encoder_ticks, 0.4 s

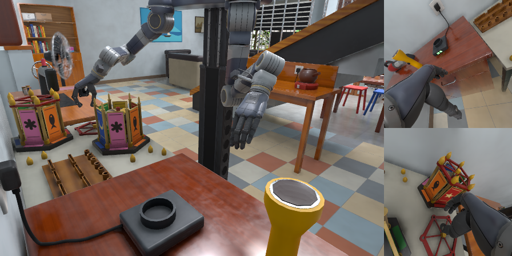R joints 78 56 -104 111 14 -84 81, 447 -338 892, 3 -3 -100, 74 -67 5, 34, tips 15 23 124, 24 71 126, 6 72 125, -10 41 66, -22 39 59. L joints 28 1 22 117 27 -92 -43, 350 379 894, 0 0 -100, -100 0 0, 96, tips 15 12 123, 21 -106 124, 4 -106 125, -13 -107 122, -28 -104 102. Torso joints 622. Base. Camera 969 647 1181, -74 -56 -37, -60 80 1
2931,2685,865,3308,2210,1094,2975,34,15,23,124,24,71,126,6,72,125,-10,41,66,-22,39,59,2368,2062,2298,3379,2356,999,1561,96,15,12,123,21,-106,124,4,-106,125,-13,-107,122,-28,-104,102,622,0,0,2048

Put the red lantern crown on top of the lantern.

3041,2613,766,3244,2128,1116,3074,34,15,22,124,24,71,125,6,71,125,-10,41,66,-21,39,59,2367,2061,2298,3378,2356,1001,1561,96,15,12,123,21,-106,124,4,-106,125,-13,-107,122,-28,-104,102,623,0,0,2048
